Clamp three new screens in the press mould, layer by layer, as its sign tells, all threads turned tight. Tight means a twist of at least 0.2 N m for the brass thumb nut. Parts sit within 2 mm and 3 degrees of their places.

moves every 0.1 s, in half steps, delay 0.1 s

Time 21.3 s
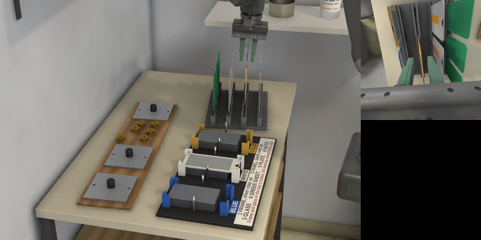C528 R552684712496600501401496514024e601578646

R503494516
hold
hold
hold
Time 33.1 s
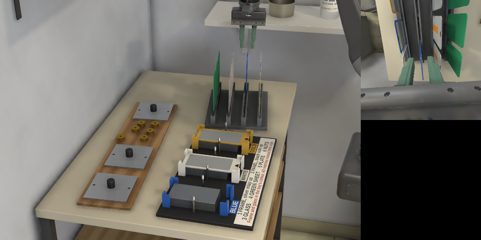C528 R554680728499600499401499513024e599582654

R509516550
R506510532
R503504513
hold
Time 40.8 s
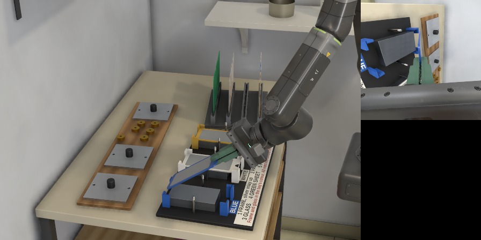C528 R519698577422559521443419515002e597576583

hold
R502500506
hold
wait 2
R500512503
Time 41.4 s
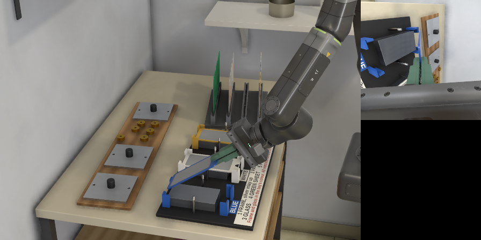C528 R519698577422559521443419515002e597576583

R498526504
R498528501
R500520500500500500518
hold
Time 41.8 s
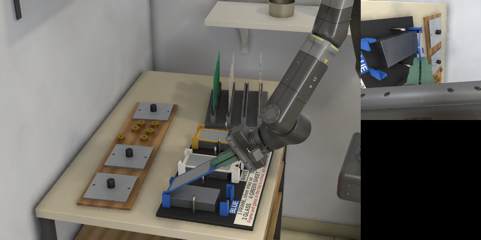C528 R518702578422559521443419515002e593579580

hold
hold
R501500502
hold
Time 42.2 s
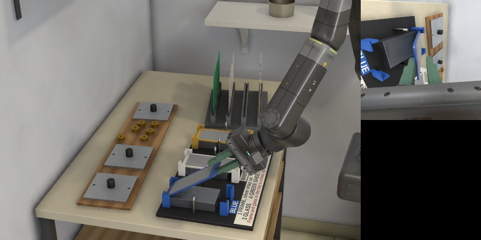C528 R518703578422559521443419515020e592580579

R501502502
R508516501
R517534499
R522548495
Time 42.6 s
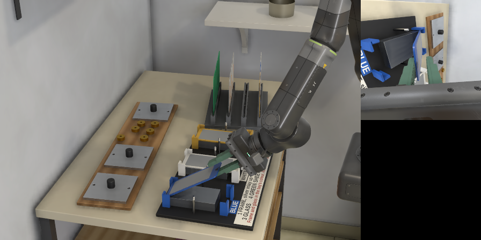C528 R519705577422559521443419515020e591581578

R525554495
R523548496
R519538497
R516528497
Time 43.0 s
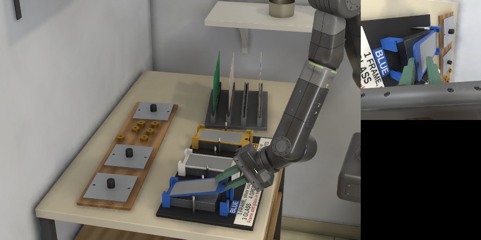C528 R523716576422559521443419515020e584588569

R516520497
R516510497
R514506498
R514502498
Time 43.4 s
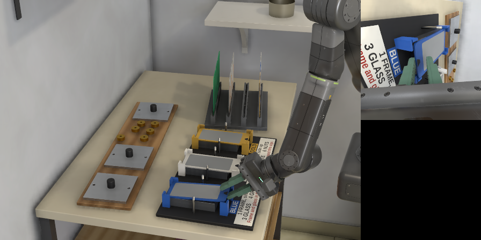C528 R526721575422559521443419515020e582592564

R514500498
hold
hold
hold
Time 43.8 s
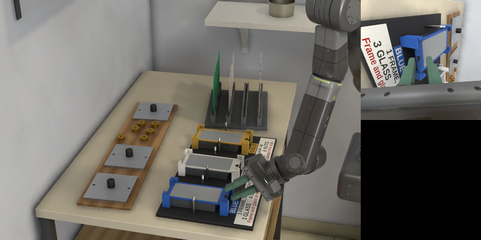C528 R529721575422559521443419515020e583593562

hold
R503486500
R507470502500500500504
R511456509496496498500
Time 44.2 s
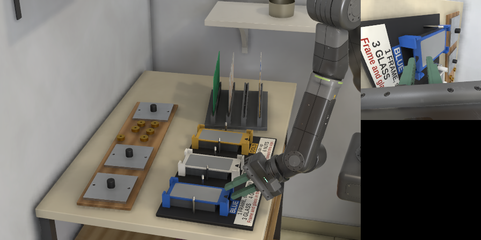C528 R529719575422559521443419515020e584592563

R511448522493492498500
R509452545489486496500
R508462562485480492500
R506472576484478487500
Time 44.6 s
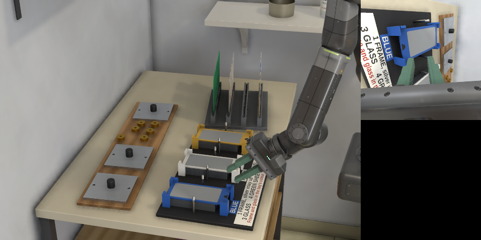C528 R531709581422562511440422515024e592581575

R506478581486478483500
R506480584492478481500
R507480586498482479500
R507480589502492477500
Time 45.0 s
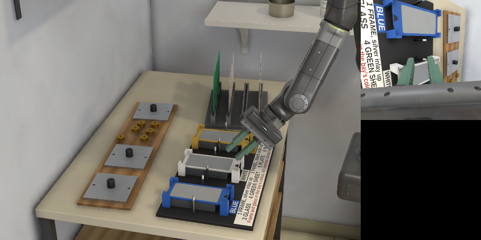C528 R532705599431572493427432511024e598573594

R505478590505500478500
R506476597506508479500
R507476607508516478500
R505476611508516478500
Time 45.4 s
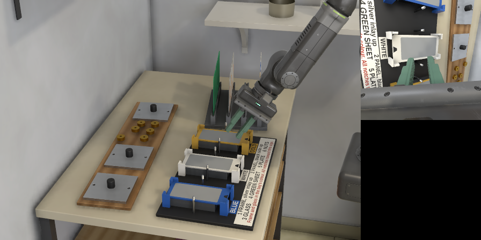C528 R534700619445583496417445511024e606569606

R505476614509514477500
R503476612508508475500
R504476610508504475500
R504476607505502475500
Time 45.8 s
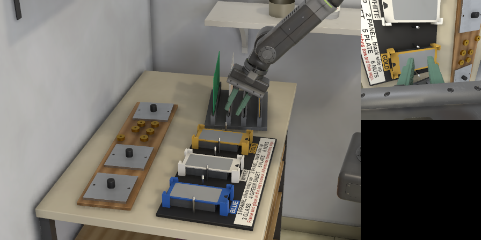C528 R535695643461592505410461516024e610568614

R503476605503500476500
R503478605501500476500
R504478604498498476500
R504478604496496477500
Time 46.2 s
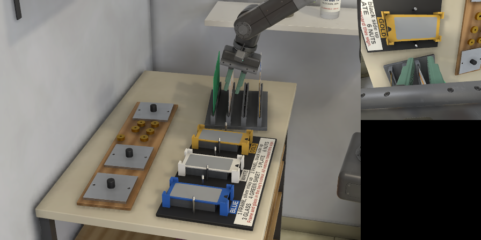C528 R536690667479598506404478516024e606570622

R503478602495496478500
R503480597496496480500
R505482590496496483500
R504486567497498487500
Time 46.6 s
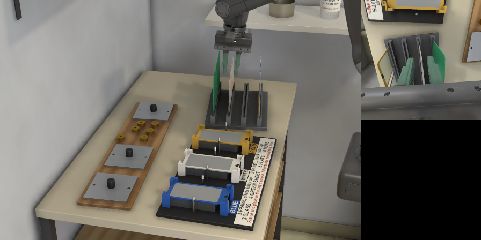C528 R537685689495600502401494514024e598575634

R505490543498498491500
R503494519
R501498504
hold
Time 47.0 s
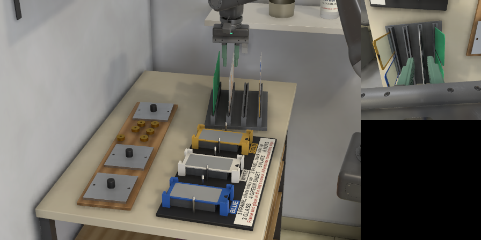C528 R537684697500600500401500513024e594579640

hold
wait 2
R500498494
hold
hold
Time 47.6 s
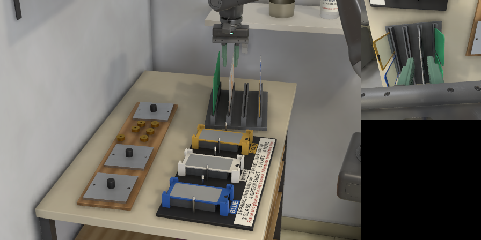C528 R537683697500600500401500513024e594579640

hold
R502516499
R502534499
R502546499
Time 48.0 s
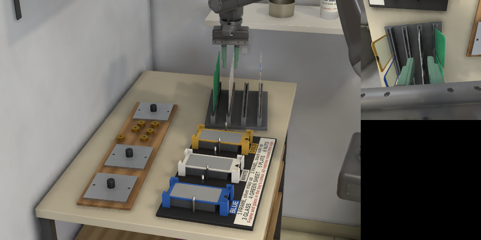C528 R537686697500600500401500513024e594579640

R503548497
R503538497
R502522499
hold
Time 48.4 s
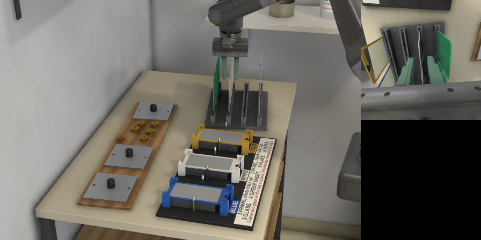C528 R537695697500600500401500513024e590582643

hold
R500498497500500500476
hold
hold
hold
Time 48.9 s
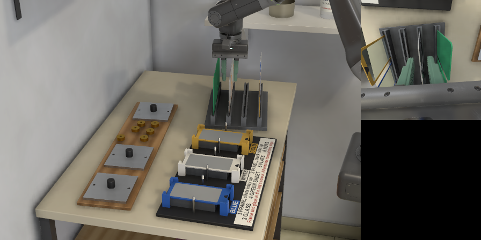C528 R537696697500600500401500513020e589582643

hold
hold
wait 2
R502486499
R502470499
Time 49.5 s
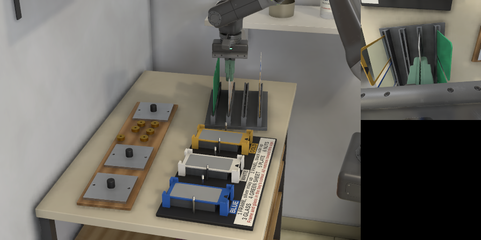C528 R537696697500600500401500513001e589582643

R503446497
R502428493
R498424476
R495438457
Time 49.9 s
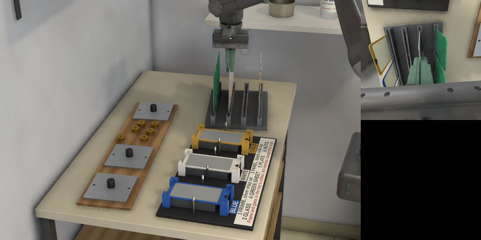C528 R537685696500600500401500513001e594579640

R491462434501502504500
R489484413502502509500
R487500401504502515500
R487512398506504519500
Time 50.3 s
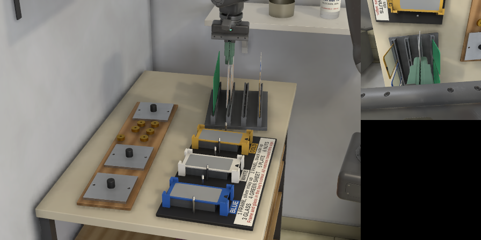C528 R535677683497600501401497513001e600573631

R487516398505504522500
R484518398505502525500
R486518397502502527500
R486518397499502527500
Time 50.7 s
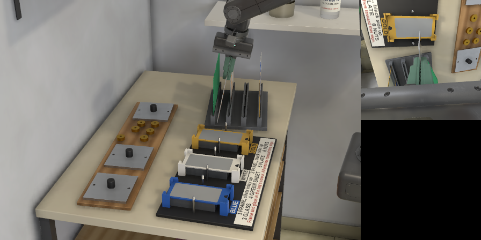C528 R532680661481598506403480515001e608569619

R486520397496500527500
R486520397495498528500
R486520397492496528500
R485520395489494527500
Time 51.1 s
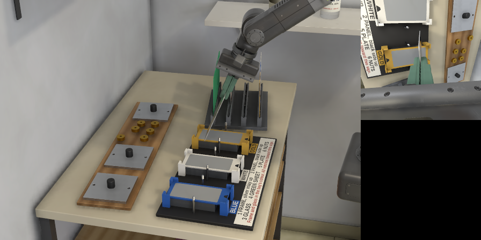C528 R528684638462592505409461516001e614567612

R482522398489492527500
R484522401491486526500
R486520409495480525500
R487518419499476524500
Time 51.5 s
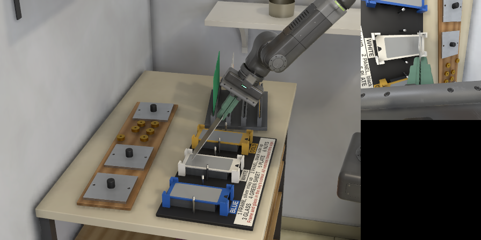C528 R525689616444583495418445514001e612567607

R488516427504476523500
R489514431505480522500
R491512437505490522500
R491510442502502521500
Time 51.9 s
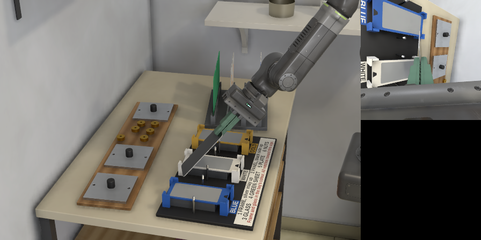C528 R522693600432572486427431499001e606569601

R493510448500514518500
R494510453500524516500
R494508455503528513500
R494508458505530509500
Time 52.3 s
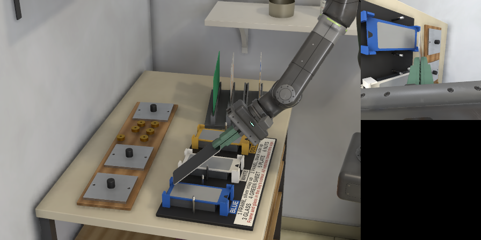C528 R520695588421561494438421504001e601572593

R495506463505530503500
R498506467506528498500
R501502476506522498500
R501502486503514497500
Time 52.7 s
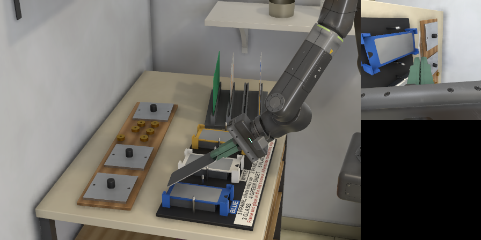C528 R518697579420558515443419513001e598575585

R500500494
hold
hold
hold
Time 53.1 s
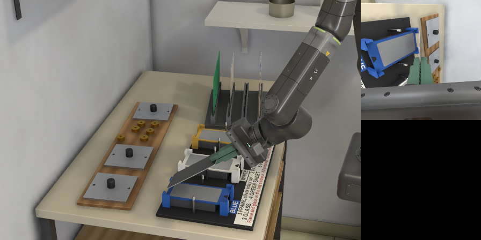C528 R518697577422559521443419515001e597576583

hold
R502500506
hold
R503498503
hold
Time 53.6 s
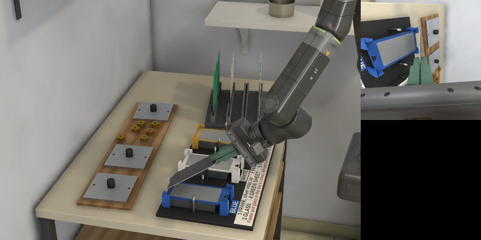C528 R518697577422559521443419515001e597576584

hold
R500514503
R498528501
R498528501
R498520501500500500519
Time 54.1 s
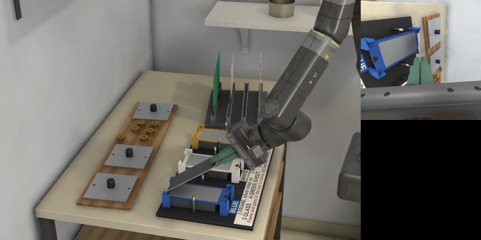C528 R518701578422559521443419515001e594578582

hold
hold
hold
hold
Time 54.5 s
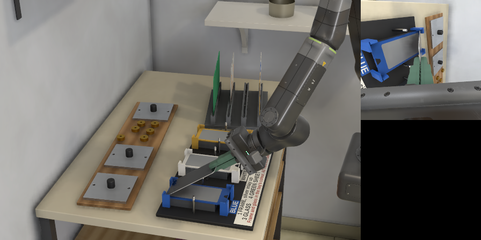C528 R518703578422559521443419515009e592579580

hold
R504502502
R508516501
R516534497
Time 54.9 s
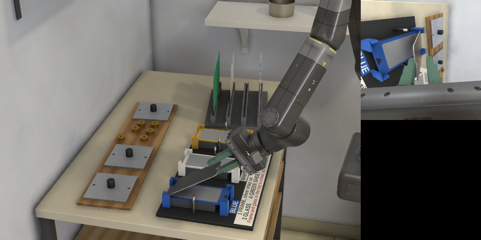C528 R518704578422559521443419515019e592580580

R520548496
R525552495
R523548496
R519538497
